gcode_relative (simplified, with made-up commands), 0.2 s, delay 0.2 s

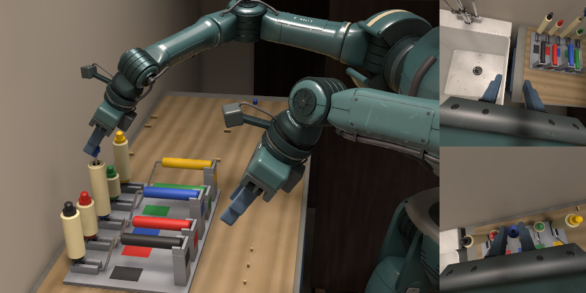R 653 -366 229, 48 -27 -84, -50 -87 0, 24. L 506 84 323, 44 -31 -84, -58 -82 0, 44. Base. Camera 758 752 807, -29 -83 -48, -94 34 -2

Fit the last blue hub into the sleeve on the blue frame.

T1 G91 G1 X0.0 Y-0.1 Z-4.6 A0.0 B0.0 C0.0 S0.0
